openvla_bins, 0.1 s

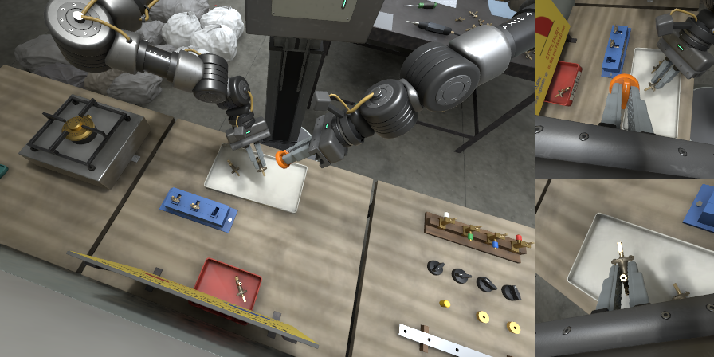R -25 -46 732, 31 81 50, -92 38 -4, 10. L 49 -50 544, -72 31 62, 26 -71 66, 10. Base. Camera 1562, 5 -43 -90

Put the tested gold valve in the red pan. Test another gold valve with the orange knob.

125 131 122 119 124 106 1 128 128 128 128 128 128 0 128 128 128
